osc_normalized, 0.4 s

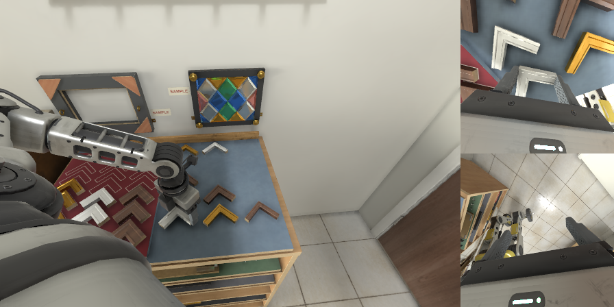R 273 -374 360, 0 0 -100, 0 -100 0, 110. L 274 325 43, 0 0 -100, -1 -100 0, 71. Base. Head 35 43. Camera 108 48 545, 60 42 -68, 57 -82 0

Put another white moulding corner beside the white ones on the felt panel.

[0.000, 0.000, 0.000, 0.000, 0.000, 0.000, -1.00, -0.062, 0.303, 0.251, 0.001, -0.002, -0.013, -0.11, 0.000, 0.000, 0.000, 0.000, 0.000]
